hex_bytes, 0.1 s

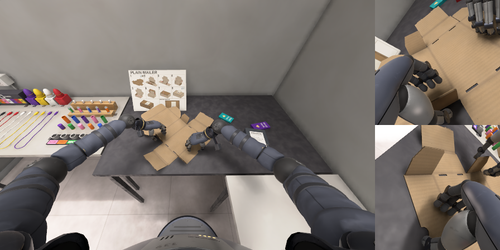R 47 656 396, -4 100 1, -100 -4 -1, 53, tips 15 13 124, 21 81 126, 4 80 125, -12 79 122, -27 82 109. L -172 615 466, 15 99 -3, -78 10 -62, 45, tips 15 -17 125, 21 -77 126, 4 -77 126, -12 -77 122, -28 -80 110. Base. Head 0 48. Camera 672, 0 74 67, 100 0 0

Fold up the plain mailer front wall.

8008008008008008009B68008008008008008008008008008008008008008008008008008008008008009C68017EB80180082580180081F80080081E80080081B800800800800800800
